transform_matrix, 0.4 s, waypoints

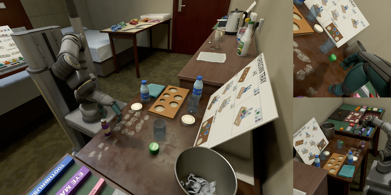R 370 -130 136, 9 -4 -100, 99 13 8, 53, tips 13 7 104, 17 72 105, 3 72 105. Base. Camera 687 -379 481, -44 69 -58, 86 50 -7
matrix: -0.127 0.988 0.087 0.370 0.991 0.131 -0.040 -0.130 -0.051 0.081 -0.995 0.136; gripper: 0.053; thumb: 0.013 0.007 0.104; index: 0.017 0.072 0.105; middle: 0.003 0.072 0.105
base: 0.000 0.000 0.000

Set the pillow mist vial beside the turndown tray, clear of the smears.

matrix: -0.270 0.963 0.006 0.305 0.963 0.270 -0.006 -0.122 -0.007 0.004 -1.000 0.110; thumb: 0.013 0.006 0.104
